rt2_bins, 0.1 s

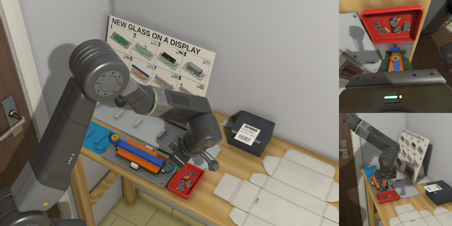R 313 -382 58, 25 39 -88, -85 53 -1, 32. Camera -493 -339 1051, 72 -3 -69, -2 -100 2

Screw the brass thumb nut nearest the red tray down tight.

0 128 128 128 115 135 130 180
